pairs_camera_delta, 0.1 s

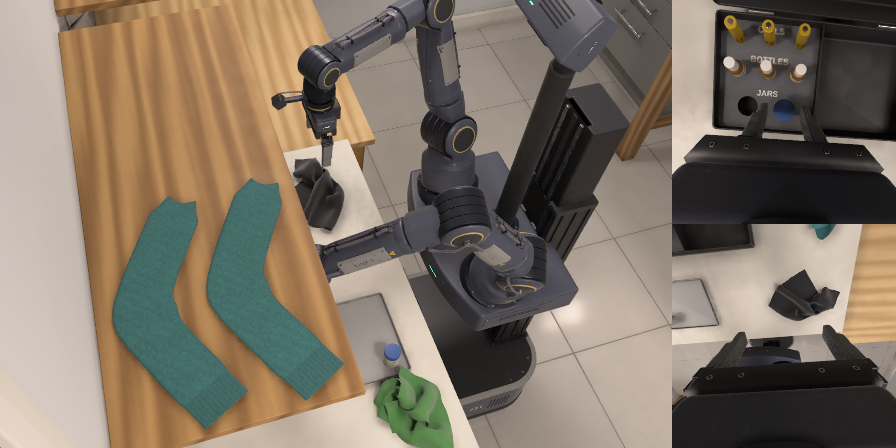R -39 -186 1567, -3 57 82, -30 -79 54, 110. L -134 221 1521, -42 61 67, -30 -79 54, 46. Base. Camera 1466, 3 -57 -82

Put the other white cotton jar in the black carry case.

R: position x=+0 y=+0 z=+0 | L: position x=+36 y=+1 z=-11 rotation rx=+0.0 ry=+0.1 rz=-0.1 | base forward=+0 left=+0 turn_left=+0.0
